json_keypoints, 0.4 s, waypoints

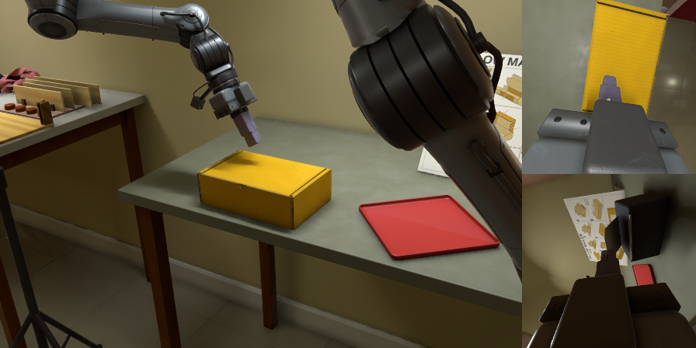R 275 -608 124, 99 -3 -14, -14 1 -99, 0. L 388 18 129, -6 -50 -86, -99 11 0, 0. Base. Camera -557 -537 532, 79 45 -41, 48 -88 -5
{"right": {"points": [156.5, -605.0, 140.8, 276.7, -608.3, 134.0, 273.8, -608.1, 113.9]}, "left": {"points": [394.9, 77.7, 232.8, 378.1, 18.9, 129.0, 397.9, 16.7, 129.0]}, "base": [0.0, 0.0, 0.000]}

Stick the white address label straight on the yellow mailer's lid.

{"right": {"points": [159.9, -448.1, 160.1, 280.2, -451.5, 154.5, 277.0, -451.2, 131.9]}, "left": {"points": [394.9, 78.3, 232.8, 378.1, 19.6, 129.1, 397.9, 17.3, 129.0]}, "base": [0.1, -0.1, 0.000]}
